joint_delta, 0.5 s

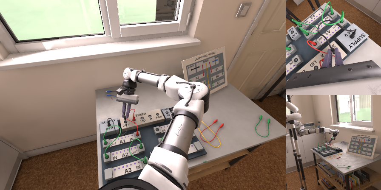R joints 52 94 -106 84 129 -96 -123, 686 -52 92, -54 31 -78, 50 87 0, 10. Torso joints 588. Base. Camera 249 -23 654, 70 -20 -69, -28 -96 0

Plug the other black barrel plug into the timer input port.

R499491496497491504498490 B500500500
